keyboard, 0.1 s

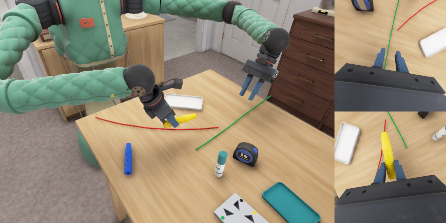R 19 489 554, 46 87 20, 40 0 -92, 24. L 300 475 684, -38 86 -33, -66 0 75, 29. Camera 589, 0 63 78, 100 0 0

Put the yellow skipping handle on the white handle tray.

R> d2 w23 e3 x23
